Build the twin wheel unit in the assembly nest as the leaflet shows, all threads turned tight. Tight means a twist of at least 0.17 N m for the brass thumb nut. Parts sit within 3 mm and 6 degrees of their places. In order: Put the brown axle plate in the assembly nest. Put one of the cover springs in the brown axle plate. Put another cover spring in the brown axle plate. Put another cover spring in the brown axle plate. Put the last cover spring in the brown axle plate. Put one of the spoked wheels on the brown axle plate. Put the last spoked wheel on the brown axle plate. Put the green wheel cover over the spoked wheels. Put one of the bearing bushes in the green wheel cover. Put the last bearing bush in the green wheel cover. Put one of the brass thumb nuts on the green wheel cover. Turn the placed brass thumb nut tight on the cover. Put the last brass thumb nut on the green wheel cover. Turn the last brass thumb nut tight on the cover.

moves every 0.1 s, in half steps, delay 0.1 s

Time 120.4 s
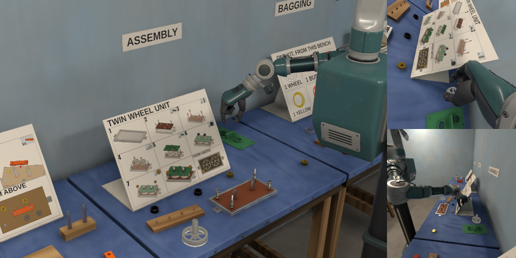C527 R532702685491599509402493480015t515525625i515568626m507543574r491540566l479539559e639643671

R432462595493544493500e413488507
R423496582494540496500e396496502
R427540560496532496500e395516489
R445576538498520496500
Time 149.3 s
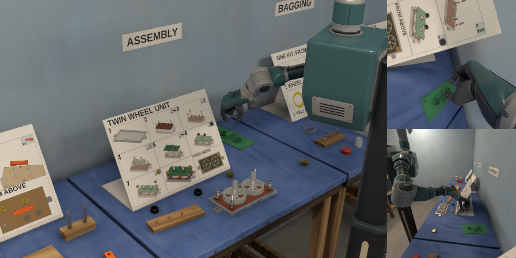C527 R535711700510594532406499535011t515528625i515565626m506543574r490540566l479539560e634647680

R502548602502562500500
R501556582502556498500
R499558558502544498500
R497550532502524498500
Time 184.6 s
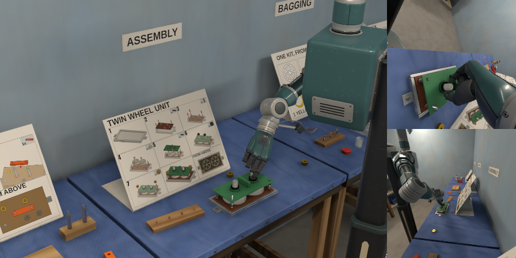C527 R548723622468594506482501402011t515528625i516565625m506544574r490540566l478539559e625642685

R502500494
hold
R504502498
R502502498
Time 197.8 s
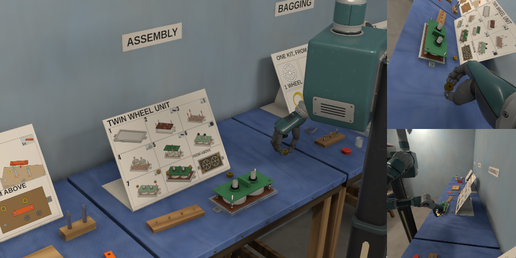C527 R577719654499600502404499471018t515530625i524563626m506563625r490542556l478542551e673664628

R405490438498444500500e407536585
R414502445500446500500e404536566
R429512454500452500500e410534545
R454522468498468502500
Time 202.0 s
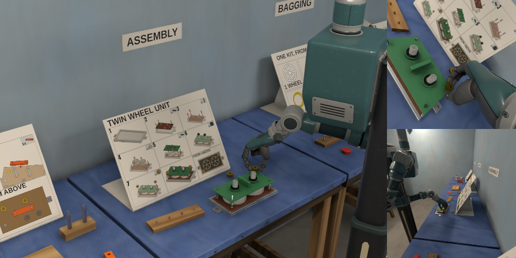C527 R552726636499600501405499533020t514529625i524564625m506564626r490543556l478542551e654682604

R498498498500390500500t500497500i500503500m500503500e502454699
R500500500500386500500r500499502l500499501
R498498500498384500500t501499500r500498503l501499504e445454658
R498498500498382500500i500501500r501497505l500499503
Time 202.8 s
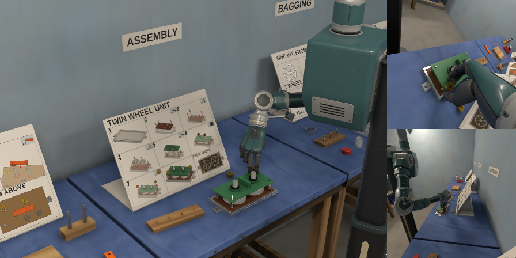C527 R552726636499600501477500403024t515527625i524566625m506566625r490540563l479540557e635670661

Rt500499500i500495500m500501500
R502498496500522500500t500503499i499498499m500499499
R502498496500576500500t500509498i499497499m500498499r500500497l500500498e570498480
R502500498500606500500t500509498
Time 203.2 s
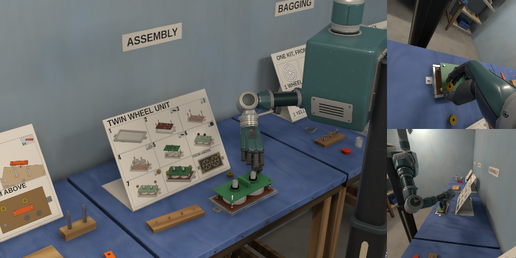C527 R551726636498600500507500400020t515528625i524562626m506564625r490540566l479539560e627670664

R502500498500616500500m500497499r500500497l501500497e602496452
R500500496500618502500t502508498i499497499m500496499r500500497l501501497
R498500496500620502500t503507498r500500497e588518401
R498500496500618500500r500500497l500500498e569538361
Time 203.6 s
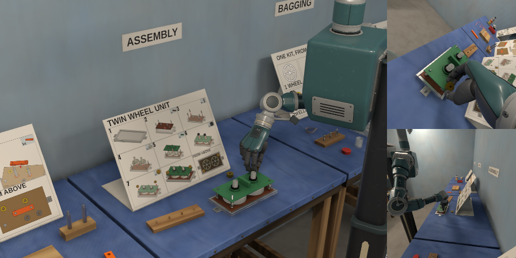C527 R552726636499600500431499427018t514530624i524563625m506564625r490540563l479539556e647670654

R498500496502616500500r500500497l500500498
R500500496502614500500
R502500496502614498500e494532327
R502500496502594498500t501504499i500498499m500498499e487516391
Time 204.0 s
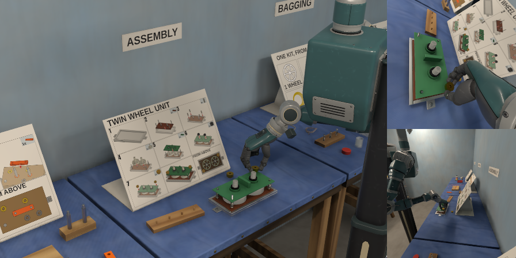C527 R552726636499600499401499515018t515530624i523563625m506563625r490540559l479540554e656681611

R500500498502548500500t500499500i500499500m500499500r500500501l500500501
R500500498502492500500t500498500i499500500m500500499e505498510
R500500498502438498500t500497500i500501500m500501500e511492563
R498502498500404500500t500497500i500502499m500501499e512480621
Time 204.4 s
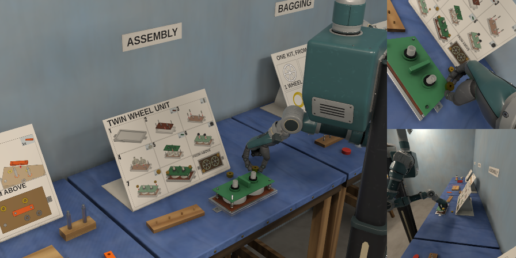C527 R553726636499600500408499540020t515529624i524565626m506565626r490540560l478540554e656681607

R498500498500390500500t500497500m500502500e504460677
R498498498500386500500t500497500i500502500m500502500e482444697
R498500500498384500500m500502500e454444675
R498500500498382500500
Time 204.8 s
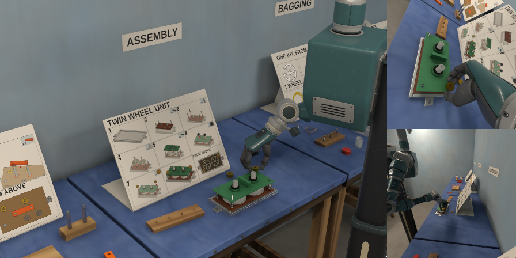C527 R552726636499600501406499466026t515526624i524567625m506567625r490540560l478540554e656674640

R498498500498382500500r500500502l501499502e412480595
R498496498498380500500t500504500i500497500m500497500r500500506l501499505
R498496496498380500500t500505500i500495500m500495500
R498498498498392500500i500495500l500500503
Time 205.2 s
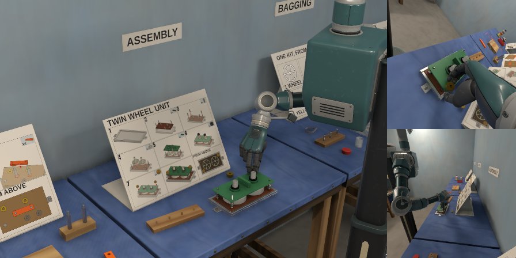C527 R552726636498600501466500406027t515525624i524567625m506568625r490540562l479539556e638669662

R500498498498434500500t500499500i500495500m500495500
R500498498500476500500i500499500m500495500
Rt501500500i500499500m501500500
Rt501506499i500497499m500499499r500500499
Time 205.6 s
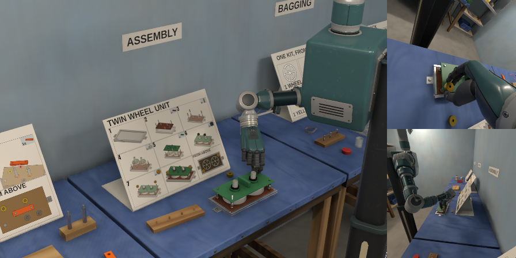C527 R551726636498600500516500401021t515527624i524563626m506562626r490540566l479539559e625669665

R500500498500510500500r500500497l500500498
R500500496500552500500t500505499
R500498496500596500500m500498499r500500497l501500497e586496475
R502498498500616500500r500501498
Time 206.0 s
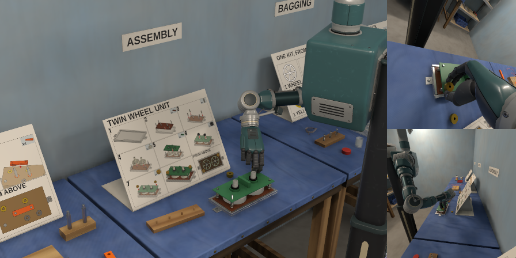C527 R551726636498600500500500400019t515528624i524562625m506562625r490540564l479539558e629669665

R502498498500620500500t502505499i499497499m500497499r500501498l501501498e603496448
R500498498500618500500t502506499r500501498l500501498
R498498496500618502500i499496499m500496499r500501498e581526390
R498498496502618502500t502506499r500501497l500500498
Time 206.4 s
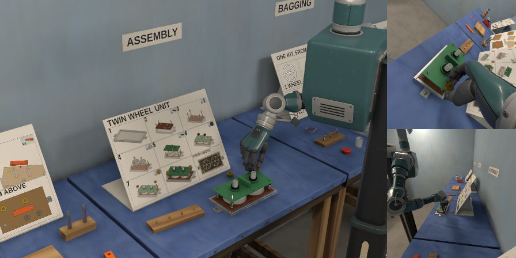C527 R552726636499600500424499435018t514529624i524562625m506563625r490541561l479540555e649669654

R500498496502616500500t502507499l500501498e532558304
R502500498502612500500e507546312
R502500498502608498500t502506499i499497499e492528357
R502500498502572500500t501502499i500498499m500498499e490512425
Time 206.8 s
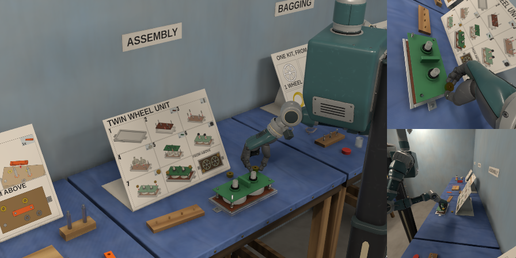C527 R552726636499600500401499515018t514529624i524562625m506563626r490542558l479541553e657679618

R500500498502524500500t500499500i500499500m500499500r500500501l500499501
R500500498502466498500t500498500i500501500m500501500e507494533
R500500498500418498500t500497500m500501500e510486577
R498500498500394500500t500497500i500502500m500502500e507472635
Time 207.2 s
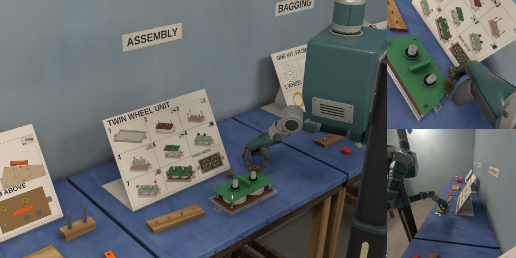C527 R552726636499600501406499535020t514529624i524564626m506564626r490541559l478540554e657680612

R496498498500386502500t500496500i500502499m500503499e491452682
R498498500500384500500t500498500e467442686
R500500500500384500500i500503500m500503500r500500502l500500502
R498500498498382500500r500500503e421470612
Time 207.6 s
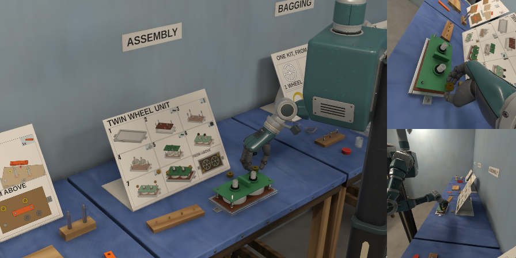C527 R552726636499600501410499455027t514525624i524566625m506567625r490541559l478540554e654672645

R498498498498382500500t501501500i499500500m500500501r500498505l501499505
R498496498498380500500t501505500i499495500m500495500r500499505
R500498498498380500500m500494500
R500498498498412500500t500505500i500495500m500494499l500500501
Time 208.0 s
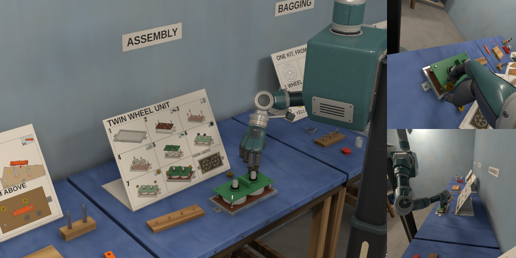C527 R552726636498600501476500403026t515526624i524566625m506567626r491540564l479539558e635668663

Rt500499500m500494500
R502498496500522498500t500501500i500498500m500499500
R502498498500574498500t500505499i500497499m500498499r499500499l500500499e568498481
R502500498500606500500t501509498m500498498r500500497l500500497
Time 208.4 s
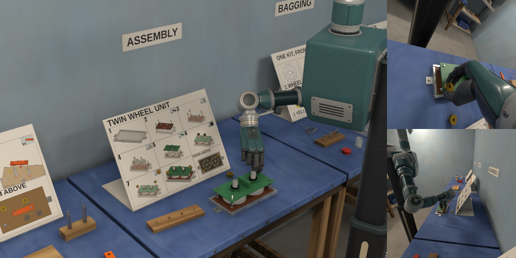C527 R551726636498600500507500400020t515527625i524563626m506562626r491540566l479539559e627669665

R502500498500618500500m500496498
R500500498502620500500t502508498i499497499m500494498r500500497e599498440
R500500496502620500500r500500497l501501498e590518407
R500498496500618502500m499493498l501501498e573538367
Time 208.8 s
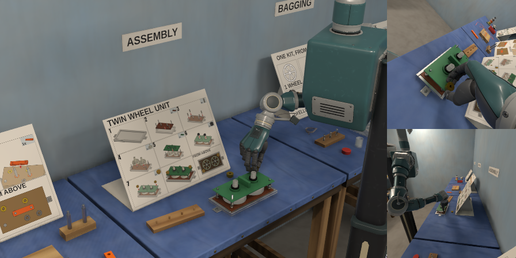C527 R552726636499600500431500427018t514530624i524563625m507564626r490540563l479539557e647668657

R500498496500616502500r500500497l501501498
R500500498502614500500l500500498
R502500498502612498500e496540331
R502500498502594498500t501504499i500498500m500497499l500500499e489520391
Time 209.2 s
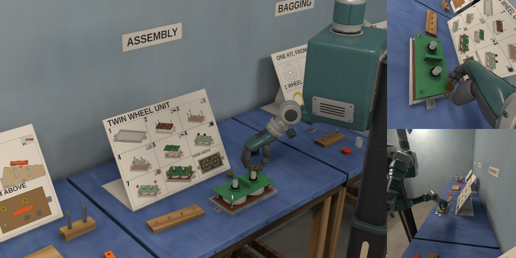C527 R552726636499600499400499504018t515530624i524562625m506563626r490540560l479540554e658678623

R502500500502550500500t500501500i500499500m500499500r500500501l500500501
R502500500502496500500t500499500i500501500m500501500e504498504
R500502498502440498500t500498500m500501500e511490561
R500500498502402498500t500497500i499501499m500502499e509480611
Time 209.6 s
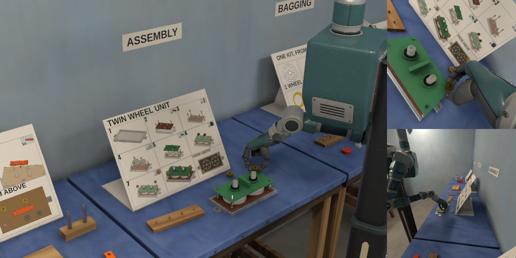C527 R553726636499600500409499540019t515530624i524564626m506564627r491540560l479540554e657680610

R498498498500388500500t500496500i500501499m500502499e499460662
R496498498500386502500i500502499m500503499
R498500500498384500500t500499500i500502500e452442675
R498500502498382500500m500503500r500500501l501500501
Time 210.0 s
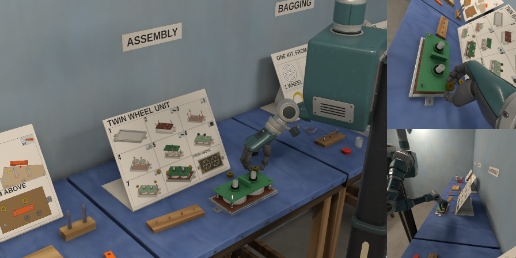C527 R552726636499600501406499465026t515526624i524566625m506567626r491540560l479540555e656673641

R498498500498382500500m500501500r500500503l500500502e412482589
R498496498498382500500t500503501i500498501m500496500r500500506l500499505
R498496496498380500500t500504500i500496500m500495499
R498496498498390500500t500505500i500495500m500495500
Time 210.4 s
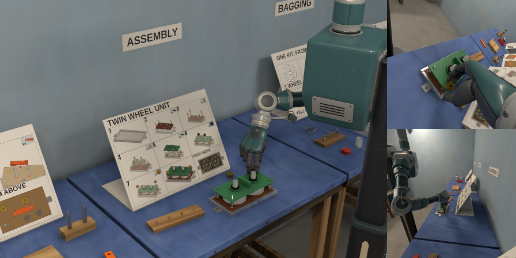C527 R552726636499600501466500406027t515526624i524567625m506569626r491540563l479540557e638668662

R498496498498434500500t500506500i500494500m500495500
R500498498500476500500t500500499i500495500m500496500
Ri500500499m500498500
Rt500506498i499497499m500498499r499500499l500500499
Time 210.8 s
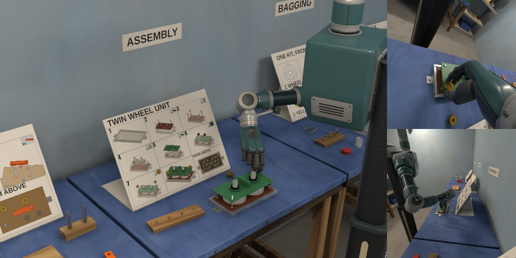C527 R551726636498600500516500401019t515529625i524563626m506563626r491540566l479539560e624669666

Rt501510498r500500497l501500497
R500500498500510500500t501508499
R498498496500554500500t501506499r500500497
R498498494500596500500t500505499m500497499r500500497l500501498e586496477
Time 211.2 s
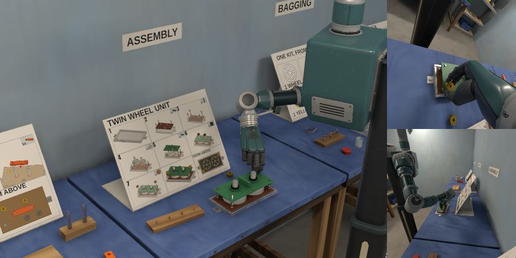C527 R551726636498600500514500401018t515530624i524563626m506564626r490540564l479539557e625669666

R500500496500616500500
R500500496500620502500t501507499i499496499r500501498l500501498e602494450
R500500496500618502500t502508498r500501498l500501498e596506428
R500498496500618502500m500496498r500501498e583526392
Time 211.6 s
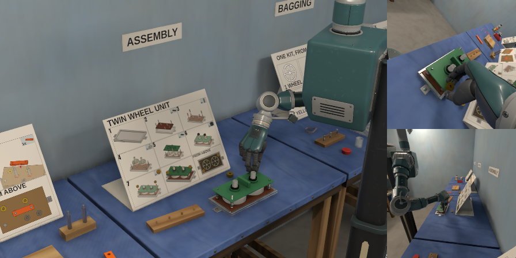C527 R552726636499600500439499421018t514530624i524563626m506564626r490540561l479540555e644668659

R498498498500616500500r499501498l500501498e562548349
R498500498502616500500r499501498
R500500498502614498500e509548316
R502500498502608498500t502507499m500497499e493530359
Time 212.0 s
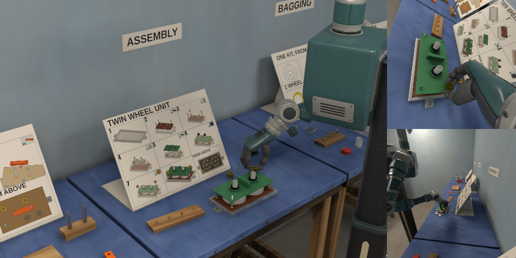C527 R552726636499600499400499494018t514530624i524563626m506563625r490542559l478541553e657677629

R502500500502572500500t501503500i500499500m500499500e490514423
R500500500502524500500t500499500i500500499m500499500r500500501
R500500500502468498500t500498500i500501500m500501500e507494533
R498500500502422498500t500498500i500502500m500501500e511484581
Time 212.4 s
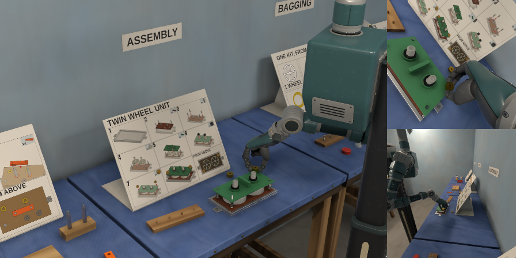C527 R553726636499600500410499544019t514530625i524564626m506564626r490542558l478541553e656681610

R496500498502396500500t500497500i500502500m500503500e508466645
R496498498500388502500t500496500i499503500m500504500e493444690
R498500500498386500500t500497500m500503500l500500501e467434690
R500500500498384500500i500503500r500500502l500499503e437442655
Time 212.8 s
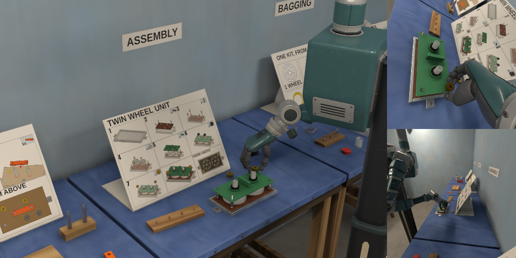C527 R552726636499600501403499478025t514527625i524566626m506567626r490542559l478541553e657674638

R500498500500382500500t501500500l500499504
R498496498498380500500i501500500l500500503e408490571
R498496498498380500500t501506500i500493500m500494500r500499506l501499504
R498498496498380500500
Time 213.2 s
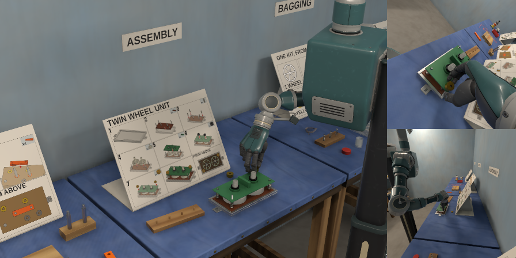C527 R552726636499600501454501411028t515525625i524569626m506569626r490542561l478540556e641666663

R500498498498408500500t500506500i500492500m500494500
R498496498498456500500t500500499i500498499
R500498496500514500500t500504499i499495499m500498499r500500499
R502500498500570500500t500508498i499495498m500497498r500500497l500500497
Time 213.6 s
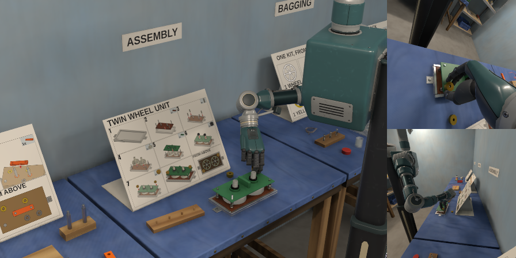C527 R551726636498600500515500401019t515529625i524563626m506563626r490541566l479539559e625668667

R504500498500604500500
R502500498500616500500t502509498i499495499m500497499r500500497e603490466
R500500498500620500500m500496499r500500497l501501498
R500500496500620500500l501501498e591512421
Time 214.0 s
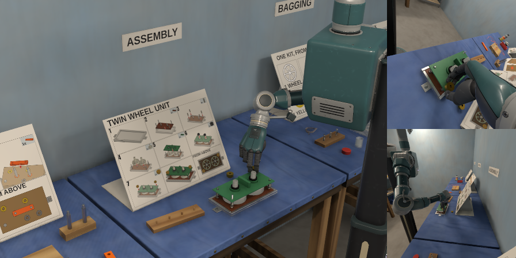C527 R552726636499600500451499413018t513530624i524562626m506563625r490540563l478539557e641666663

R500500496500618502500t503507498i499494498m500495498r500500497l501501498e578538378
R500500494502616502500
R500500496502614500500i499495498r500501497l500500498
R502500498502612498500e502548326
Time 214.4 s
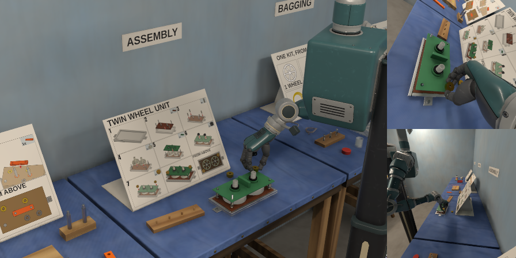C527 R552726636498600500402498481018t514530624i524562626m506563625r490540560l479540554e657673639

R502500498502598498500t502505499i499497499m500498499r500500499l500500499e490526381
R502500498502554500500t500501500i500499500m500499500r500499501l500500501
R502500498502502500500t500499500i500499500m500501500e502498500
R500500498500448498500t500498500i500501500e510488555
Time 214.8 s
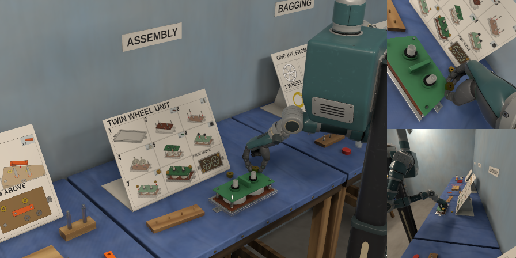C527 R553726636499600500410499544019t514530624i524563626m506564626r490541559l479540553e657680612

R498500498500410498500t500497500i500501500m500502500e509474609
R496500498500392500500t500496500i500501499e500452669
R498500498500386500500i500503499m500504499e478432697
R500498502500384500500m500503500e449428678
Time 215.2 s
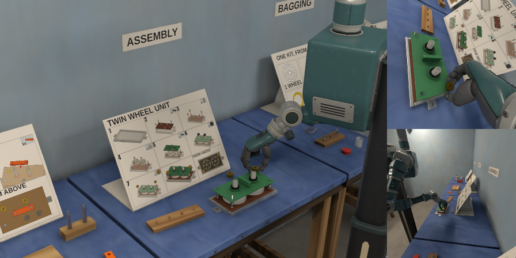C527 R552726636499600501402499480024t514526624i524565626m506566626r490540560l478540554e656671645

R500498502498382500500i500504500m500502500r500500501l501500501e427448633
R498498500498382500500r500500503l501499503
R498498498498382500500t501502500i499498500m500497500r500500506l501499506
R498496496498380500500t501505500i499495500m500494500l500499505
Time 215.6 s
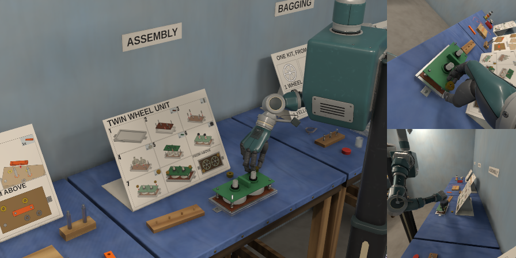C527 R552726636499600501451500413028t514525624i524569625m506569626r490540562l479540556e638665666

R498496496498384500500
R498496498498424500500t500504500i500495500m500494500
R500498498498470500500t500499500i500495500m500499499
Rt500502500i500498500m500498499
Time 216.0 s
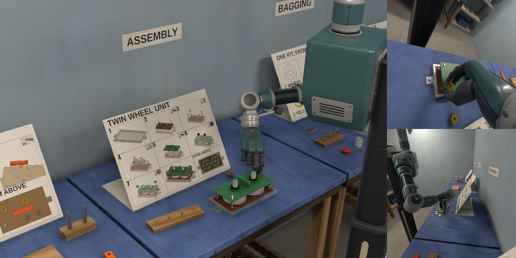C527 R551726636498600500514500401020t515529624i524565626m506564626r490540566l479539560e625666668

R502498498500498498500t500507498i499497498m500497498r500501498l500500498
Ri500498499r500500497l501500497
Rt501508498i500497499m500495499
R500500498500506500500r500500497l501501497
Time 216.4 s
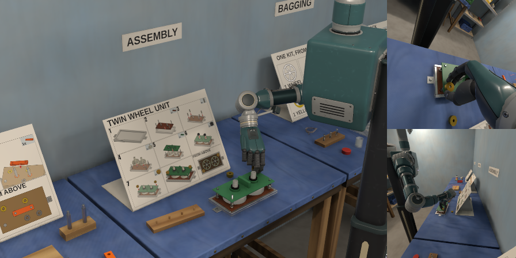C527 R552726636499600499517500401018t515530624i523563625m506563625r490541564l479539558e623667668

R500500496500544502500i499496499r500500497
R500498496502590500500m500495498l500500498e584492483
R500498496500614500500r500500497l500500498
R500500496500620500500
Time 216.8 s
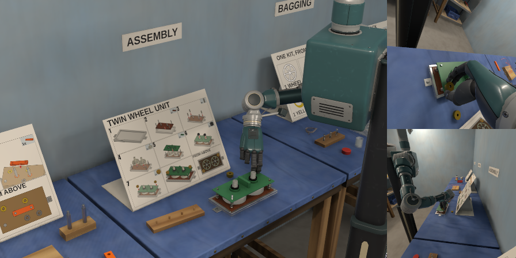C527 R551726636499600500484500401018t515530624i524563625m506563626r490540561l479540555e632666667

R500500498500620500500e596496450
R500498498502618502500r500501499l500501498e589520413
R498498496502616502500e575548366
R498498496502616502500
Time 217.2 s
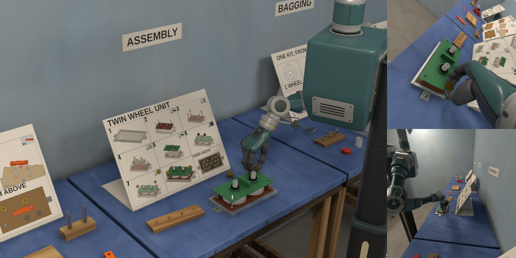C527 R552726636499600500409499459018t515530624i524563625m506563626r490541558l479540553e655669647

R500500498502614500500t502507498r499501499
R504500498502612498500e498550327
R502500500502582498500t501503499i500499499m500498499e492524405
Rt500499500i500499500m500499500r501499501
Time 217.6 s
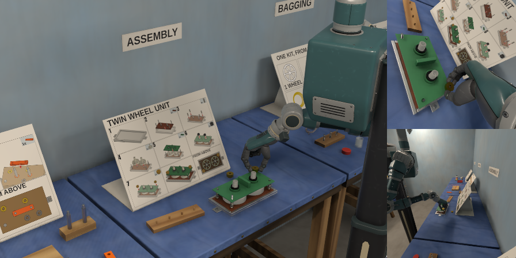C527 R552726636499600500405499530018t515530624i524563625m506563626r490542558l478541552e658679618

R500500500500480500500t500498500i500501500m500501500e506494521
R500500498500430500500t500498500m500502500e512482569
R498500498502398500500t500498500i500502500m500503500e509464635
R496498498502388502500t500497500i500503499m500503499
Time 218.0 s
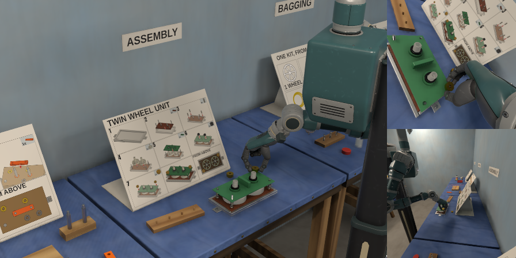C527 R552726636499600500403499522022t515528624i524565626m506565626r491541558l478541552e658678620

R498498500500386500500i500503500m500503500l500500501e464426694
R500500502498386498500r499500502l501498503e437436655
R500498500498384500500l500498505
R500498498498382500500r499501504e410488569
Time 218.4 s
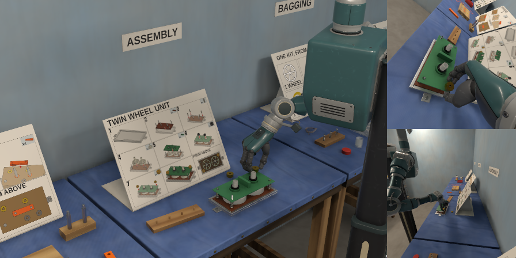C527 R552726636499600501425500434027t515525624i524568625m506568626r490541560l479540554e646664662

R500498498498380500500t500504501i500495500m500495500r500500506l500500505
R498498496498380500500m500494500
R498496498498398500500t500504500i500495500m500494499r500499503
R500496498498446500500t500506500i500499500m500499500
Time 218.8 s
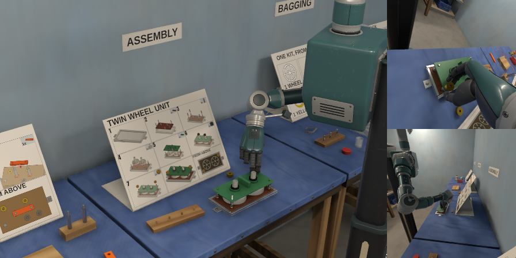C527 R551726636498600500491500400022t515528625i524565626m506565626r490541565l479539559e630666667

R502498496500502500500t500504500
R504500496500560498500t500505499i499497499m500497499l500500499
R504500496500600498500t501508497i499494498m500495498r500500497l500500497
R502500498500616500500l501500497e602484474
